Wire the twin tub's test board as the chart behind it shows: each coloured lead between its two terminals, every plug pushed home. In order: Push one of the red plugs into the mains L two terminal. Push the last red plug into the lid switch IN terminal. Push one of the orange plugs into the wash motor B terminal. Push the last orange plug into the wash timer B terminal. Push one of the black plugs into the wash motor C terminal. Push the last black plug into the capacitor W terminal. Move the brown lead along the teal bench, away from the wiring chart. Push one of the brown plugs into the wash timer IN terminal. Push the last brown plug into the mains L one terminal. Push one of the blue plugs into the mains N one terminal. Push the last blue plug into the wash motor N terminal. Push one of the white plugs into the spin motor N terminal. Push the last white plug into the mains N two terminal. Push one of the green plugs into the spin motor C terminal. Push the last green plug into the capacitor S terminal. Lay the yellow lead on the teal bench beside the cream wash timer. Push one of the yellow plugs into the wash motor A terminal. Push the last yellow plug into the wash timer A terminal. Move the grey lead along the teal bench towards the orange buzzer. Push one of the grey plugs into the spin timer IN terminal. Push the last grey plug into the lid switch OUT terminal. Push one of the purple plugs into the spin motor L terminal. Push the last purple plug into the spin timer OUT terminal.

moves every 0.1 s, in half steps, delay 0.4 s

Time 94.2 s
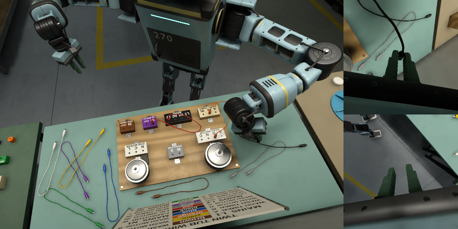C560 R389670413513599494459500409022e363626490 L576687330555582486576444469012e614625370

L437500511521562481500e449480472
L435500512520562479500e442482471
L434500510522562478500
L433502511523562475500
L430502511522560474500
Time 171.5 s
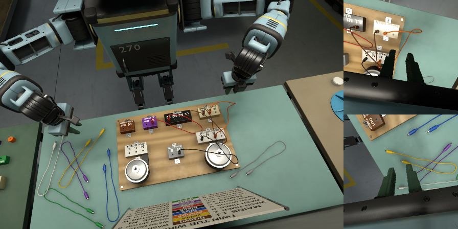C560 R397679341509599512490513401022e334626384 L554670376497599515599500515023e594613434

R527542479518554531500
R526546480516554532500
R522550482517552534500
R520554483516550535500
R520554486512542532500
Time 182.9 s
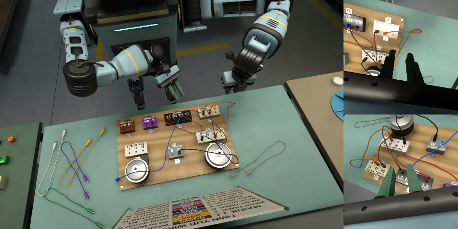C560 R502684379549565442423500436022e419625363 L554670376497599515599500516023e594613434

B502524564
B502522559
B502518549
B502513535
B501506517
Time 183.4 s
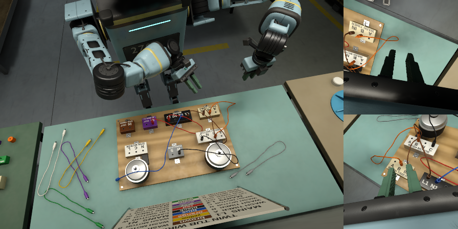C560 R525684390558565452436500423022e443625359 L578670397494599514594500534023e605613458

hold
hold
hold
hold
hold
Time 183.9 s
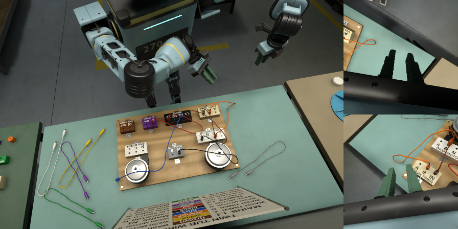C560 R541684400564565460447500415022e467625359 L592671414492599513589501546023e611613482

R482500481
R458502455
R437502432501498506500e415484453
R426504420502494511500e390474451
R416504412502492515500e371468453
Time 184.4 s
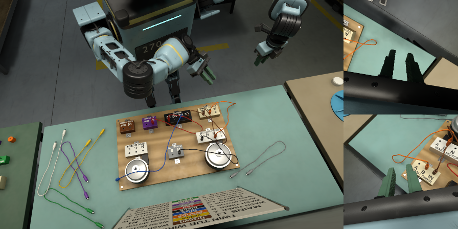C560 R540684400564565460447500415022e467625359 L591670414493599513589500546023e611613481

R411506411503490517500e358468462
R410504413504490519500e357468477
R410502413504488519500e357466493
R410504413505488520500e362468506
R407502413504486523500e369470518
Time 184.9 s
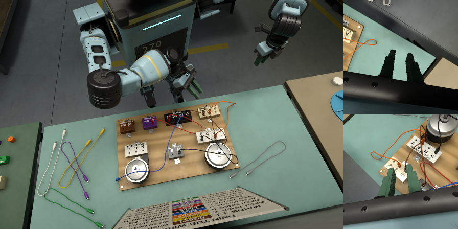C560 R521685380560571463451497413022e443620348 L591671414493599513589500546023e611613481

R408502414504486523500e386474527
R410504416506486522500e392492528
R410504416505484520500e402510530
R408504414505482520500e412526528
R406504414506482522500e429532525
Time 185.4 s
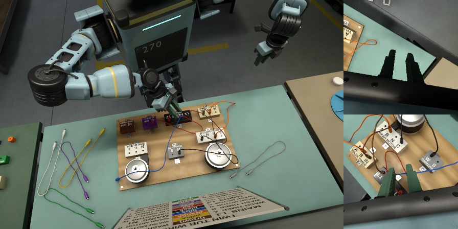C560 R497685356550582472463492408022e405612347 L591670413493599513589500546023e611613482

R406504418508482521500e444524523
R408502417507482519500
R407504415507484519500
R407510415507484519500
R410518416507484517500
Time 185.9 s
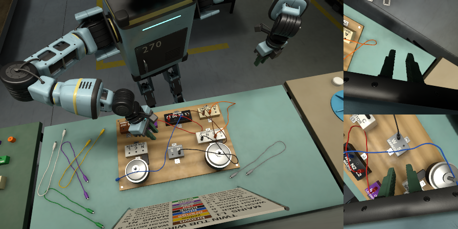C560 R472687333536592484478491403022e380615354 L591670414493599513589500546023e611613481

R418540423506486515500e508512493
R430560435505488513500e516512488
R446572451504488511500
R464576466503492510500
R477564476501496506500
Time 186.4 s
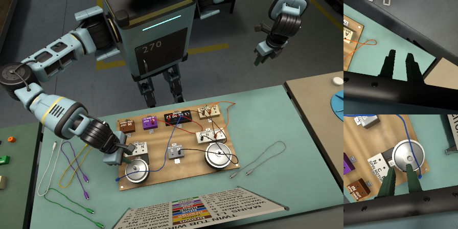C560 R447690311523597495494496400022e372620357 L591670414493599513589500546023e611613481

R485546486e507532492
R492522493
R496508498
hold
hold
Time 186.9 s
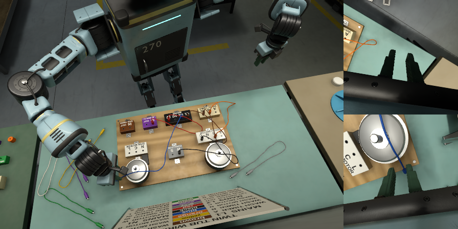C560 R435708300515599500501500400022e378625353 L591670413493599513589500546023e611612481

R487518501
R475534501501504502500
R468544500501506502500
R471544498499506503500
R479544500
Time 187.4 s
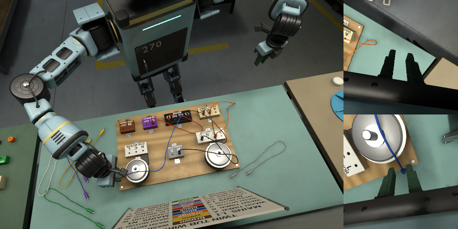C560 R435710300515599500501500400022e377628353 L591670414493599513589500546023e611613481

R491538501500502500500
R498530501500502500500
R502518499
R500510500
hold
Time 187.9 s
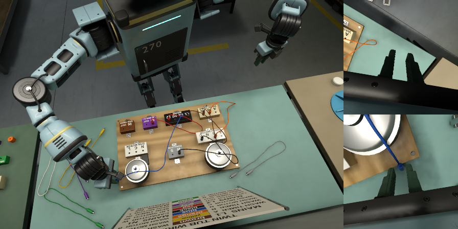C560 R428721300513599500497500400022e376632354 L591670414493599513589500546023e611613481

R500500500
R500500500500500500477
hold
hold
hold
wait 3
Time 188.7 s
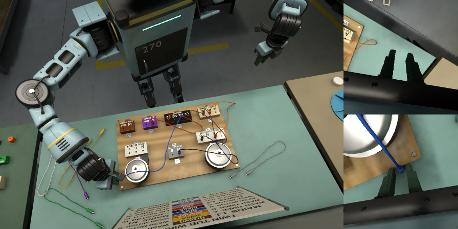C560 R428725300513599499497500400022e377634353 L591670414493599513589500546023e611613481

hold
R504472500
R507440500
R511408498498504501500
R513392502497510499500e482456513
R517380502495516499500e483452515
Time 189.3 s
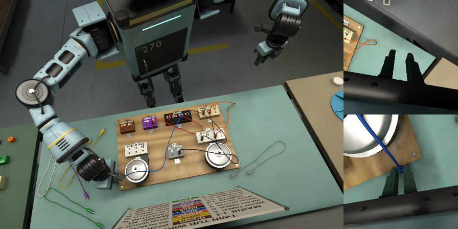C560 R428725300513599500497500400011e377634353 L591670414493599513589500546023e611613481

R522378501493522500500
R534380503493526500500
R546384508492528498500
R560388511489530497500
R569398515488530495500e526450497
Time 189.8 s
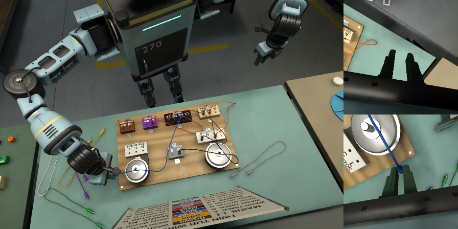C560 R431700300514599496490497401011e372625357 L591670414493599514589500546023e611613481

R585420527490532494500
R597448536490534494500
R605484545489534493500
R611504551485534490500e563466482
R610518554487534489500
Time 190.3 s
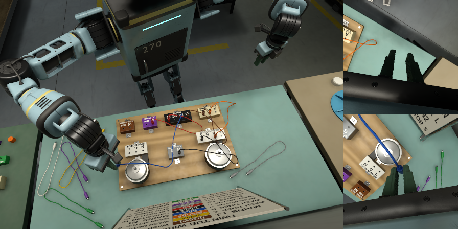C560 R444670302514597482464488408011e375614357 L591670414493599514589500546023e611613481

R610520554487534486500
R607524553487534486500
R607528553487534486500
R606530554486532485500e618488492
R607532556486532485500
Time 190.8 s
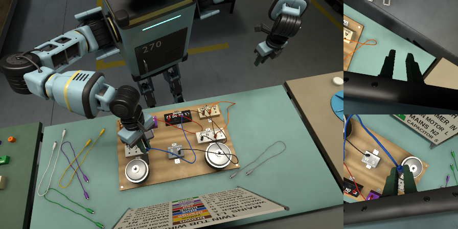C560 R472665314513594467436482425011e392604353 L591671414493599514589500546023e611613481

R607534556486530485500
R607534553487528482500
R607534553487526482500e627520523
R603536553488524484500e626526533
R596546550489522485500e619540537
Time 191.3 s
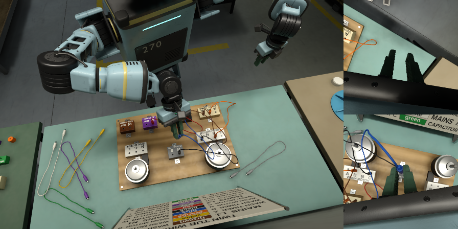C560 R501672329512587452415484450011e421601349 L591670413493599514589500546023e611613481

R587562546491520484500e607554537
R566572533492516486500e584558532
R544572520494512490500
R526560513496506493500
R517544509
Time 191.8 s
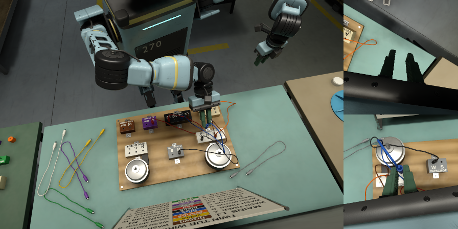C560 R529683343511580440404493473011e455608356 L591670414493599513589500546023e611613481

R509524504
hold
hold
R498500501500502500500
hold
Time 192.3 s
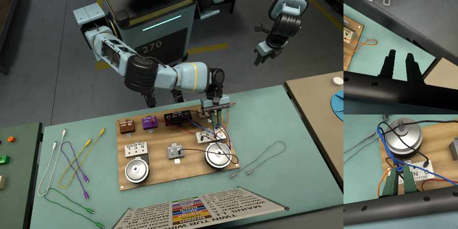C560 R541699350512576436402500483011e470622362 L591670413493599513589500546023e611613481

hold
hold
R484504484498500501500
R467512471496500500500
R467528471494500501500
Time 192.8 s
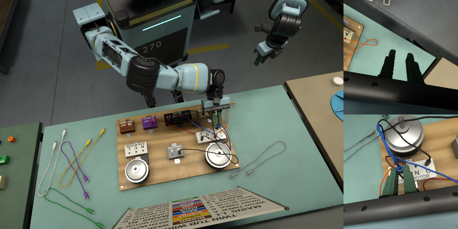C560 R541700350511576435401500483011e471622363 L591670414493599513589500546023e611613481

R477542481
R489542490
R498534497498500501500
R500526500
R500518500
